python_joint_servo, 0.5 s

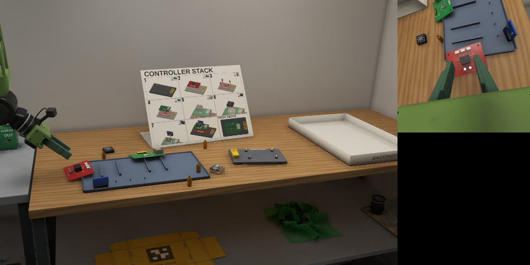R joints -16 33 141 -114 44 -8, 674 18 891, 52 -51 -69, -70 -72 1, 42. Torso joints 580. Base. Camera -279 -851 1402, 86 39 -33, 42 -91 2
arm.servo_j([-0.282, 0.583, 2.461, -1.993, 0.767, -0.136])
arm.gripper.move(0.042)
torso.move(0.580)
base.move(0.000, 0.000, 0.000)

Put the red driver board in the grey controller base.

arm.servo_j([-0.263, 0.604, 2.479, -2.099, 0.776, -0.105])
